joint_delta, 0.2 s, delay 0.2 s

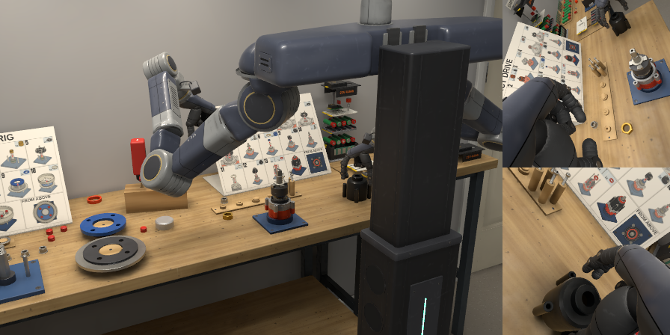R joints 81 55 -101 94 56 -47 -3, 477 -296 68, -2 0 -100, 94 35 -2, 82, tips 15 -2 124, 24 95 126, 6 95 125, -10 40 66, -22 39 59. L joints 43 56 -41 88 76 -103 -45, 496 203 274, 0 -1 -100, -32 95 -1, 12, tips 17 -28 106, 17 -65 108, 6 -43 74, -10 -40 66, -22 -39 60. Torso joints 669. Base. Camera -891 692 743, 85 -39 -36, -42 -91 -2

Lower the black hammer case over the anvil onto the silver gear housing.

R502488491486494514491501t500500500i500500500m500500500r500500499l500500500 L500500500500500500500496t501499499i501504499m500500499r500500498l500499500 B500500500
